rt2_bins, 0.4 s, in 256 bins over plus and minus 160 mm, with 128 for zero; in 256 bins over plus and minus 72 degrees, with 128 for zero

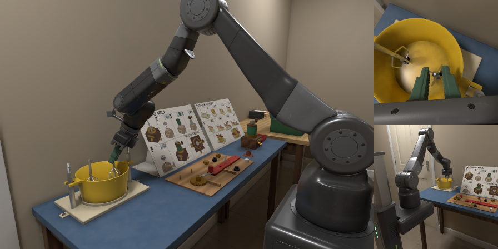R 735 118 134, 44 26 -86, 51 -86 0, 19. Base. Camera 33 582 434, 60 -77 -21, -79 -61 0

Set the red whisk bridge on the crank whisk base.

0 128 128 138 128 128 128 195 128 128 128
